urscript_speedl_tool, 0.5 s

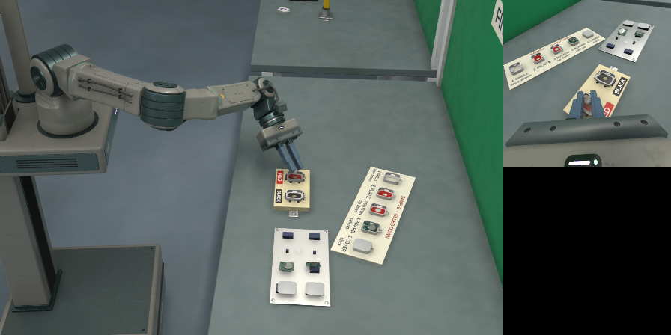R 112 1046 1412, 43 61 -66, -84 0 -54, 12. Camera 1101, 0 60 80, 100 0 0

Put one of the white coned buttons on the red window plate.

speedl(in_tool([-0.019, -0.001, 0.011, 0.00, 0.00, 0.00]), a=5)
rq_move(232)
